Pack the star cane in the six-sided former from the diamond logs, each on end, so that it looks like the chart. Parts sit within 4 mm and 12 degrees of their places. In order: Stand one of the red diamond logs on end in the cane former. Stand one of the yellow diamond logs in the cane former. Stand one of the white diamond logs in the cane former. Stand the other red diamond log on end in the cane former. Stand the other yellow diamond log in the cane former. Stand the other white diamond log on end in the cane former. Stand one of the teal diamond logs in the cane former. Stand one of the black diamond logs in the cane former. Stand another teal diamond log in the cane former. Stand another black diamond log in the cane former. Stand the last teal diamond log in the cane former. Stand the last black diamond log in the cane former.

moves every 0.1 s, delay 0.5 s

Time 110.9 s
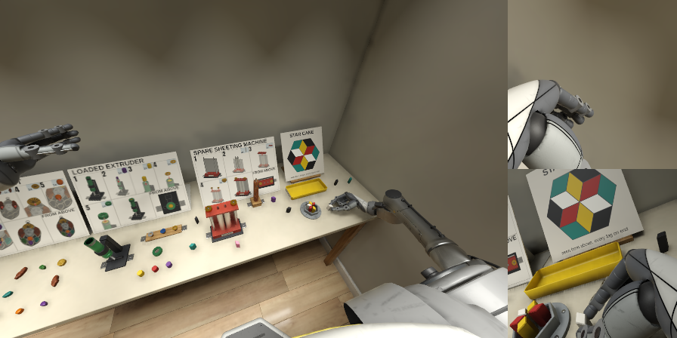C542 R599675372415553496495500600003t516535635i518561635m507547573r489545565e629614272 L391554335572501569569488428103t509510633i525388635m507387635r489387631e354591205

Rt500497500i500503500
Rt499495500i499507500m500500502r500499502
Rt500497500r500499504
Rm500500502r500499505
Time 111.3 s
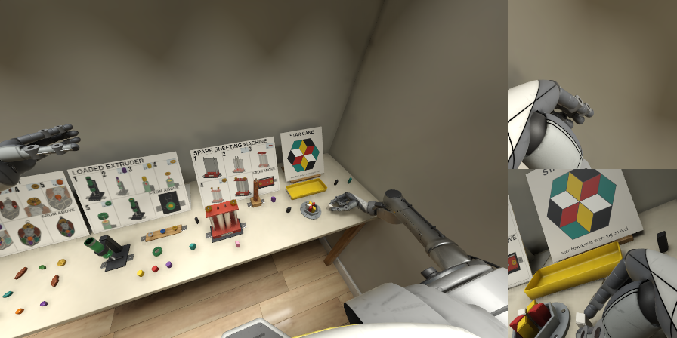C542 R599675372415553496495500600005t516534635i517563635m507547573r489545565e629614271 L391554335572501569569488428103t509510633i525388635m507387635r489387631e354591205

Rm499500502
Rm499500502r500500502
R499498499t500501500m500500502r500500501
R499495499m500500502r500500501
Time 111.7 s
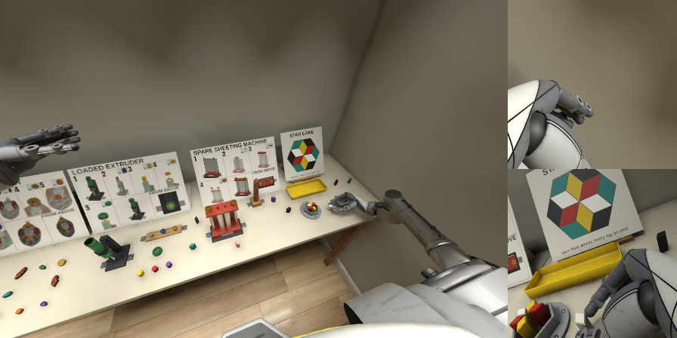C542 R599675372415553496495500600010t515531635i517566635m507547574r489545565e629614271 L391554335572501569569488428103t509510633i525388635m507387635r489387631e354591205

R500491499500500499500m500500502
R500491499500501496500m500500502
R499492499500501492500
R499492499501501488500e517479494
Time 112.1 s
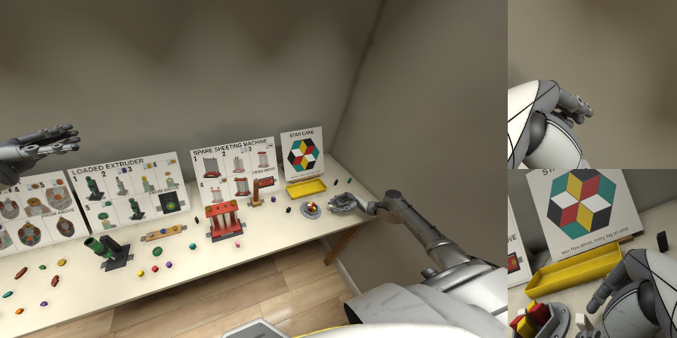C542 R599675372415553496495500600013t515530635i517570636m507547577r489544570e629614271 L391554335572501569569488428103t509510633i525388635m507387635r489387631e354591205

R497492499501502485500
R497493498500502483500
R497493498500502482500
R497494499501502482500
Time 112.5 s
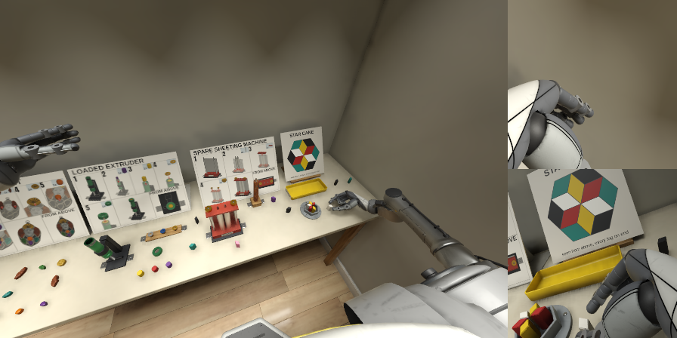C542 R599672372418556496496501600012t515531635i517570636m507547579r489544571e631612270 L391554335572501569569488428103t509510633i525388635m507387635r489387631e354591205

R496495498501502483500e512468507
R494494498501501484500e502499495
R493495498501502483500e494522486
R496496499500503482500e490529487
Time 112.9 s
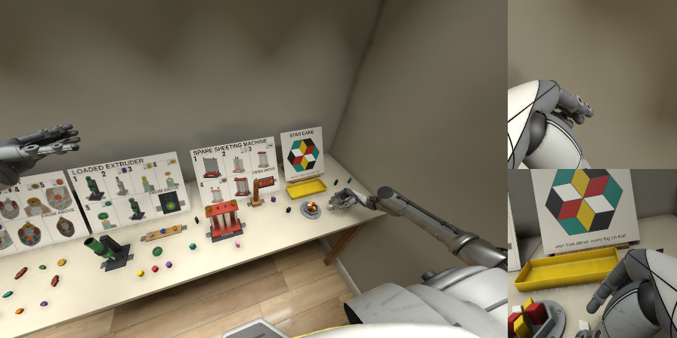C542 R599670372433574498498501600012t515531635i517570636m507547580r489544571e639600268 L391554335572501569569488428103t509510633i525388635m507387635r489387631e354591205

R497496500500503481500e489526494
R497497500500502481500
R496498500500502481500
R496498500499502482500
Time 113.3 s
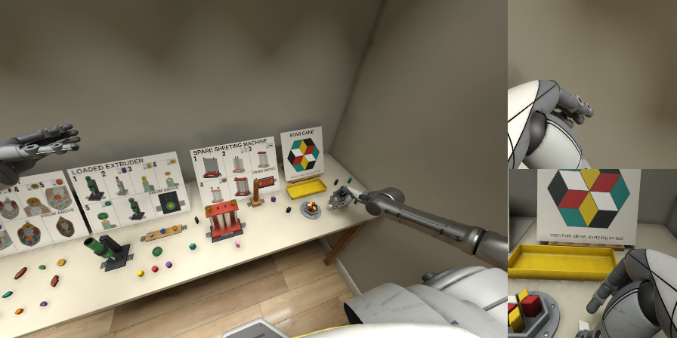C542 R598669372453588500500501600012t515531635i517570636m507547580r489544571e644588269 L391554335572501569569488428103t509510633i525388635m507387635r489387631e354591205

R496498499499502482500
R496498499499502482500
R496499499498503481500
R496499499498502481500
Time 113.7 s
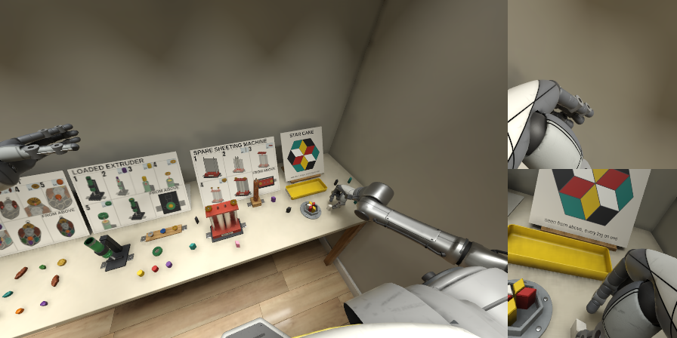C542 R597668372479598501504500600012t515531635i517570636m507547580r489544571e641598266 L391554335572501569569488428103t509510633i525388635m507387635r489387631e354591205

R496500500498502481500
R496501500498502482500
R496501500498502482500
R496500499498502484500
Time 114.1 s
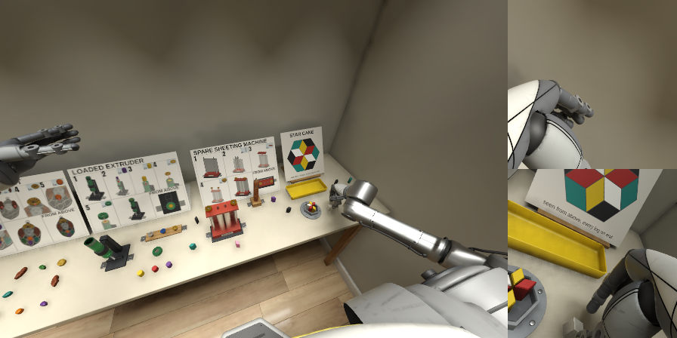C542 R596668372506600500508500600012t515531635i517570636m507547580r489544571e637604270 L391554335572501569569488428103t509510633i525388635m507387635r489387631e354591205

R497500499498501487500
R499500499499500492500
hold
hold
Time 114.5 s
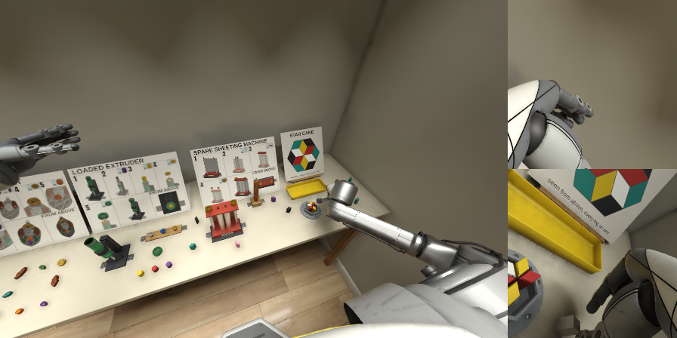C542 R596667372532595497511500599012t515531635i517570636m507547580r489544571e631608277 L391554335572501569569488428103t509510633i525388635m507387635r489387631e354591205

hold
hold
R500503499t501503499i500498499
R500507499499498501500t501502500i500498500
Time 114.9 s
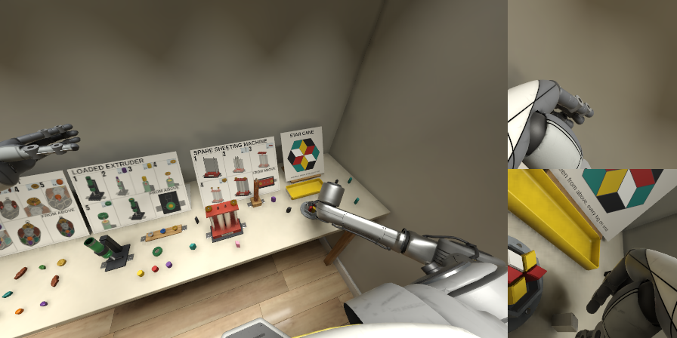C542 R596668372547588495512499599012t515531635i517570636m507547580r489544571e627611283 L391554335572501569569488428103t509510633i525388635m507387635r489387631e355591204

R500509499t500501500
R501509499
R500508499
R500506499
R500503499
